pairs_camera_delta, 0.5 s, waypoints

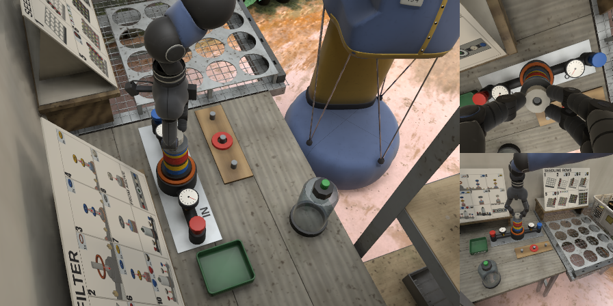R -121 -43 963, -6 56 83, 4 -83 56, 27, tips 0 -26 176, 15 23 177, -15 23 177. Base. Camera 981, 7 -56 -82

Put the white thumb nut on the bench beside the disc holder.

position x=+1 y=-3 z=-1 rotation rx=+3.6 ry=-31.5 rz=-46.1 grip=-15 thumb thumb_x=+0 thumb_y=+14 thumb_z=-5 index index_x=+0 index_y=-7 index_z=-2 middle middle_x=+0 middle_y=-8 middle_z=-2 | base forward=+0 left=+0 turn_left=+0.0
